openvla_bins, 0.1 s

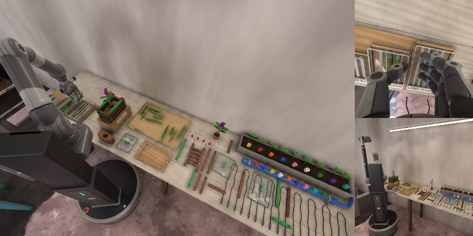R -853 -165 1335, -6 58 81, 95 28 -13, 28, tips 0 -27 176, 30 25 178, 0 25 178, -30 25 178. Base. Camera 1139, 6 -58 -81

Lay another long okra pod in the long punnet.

149 121 132 128 122 119 48 128 128 128 128 128 128 128 128 128 128 128 128 128 128 128
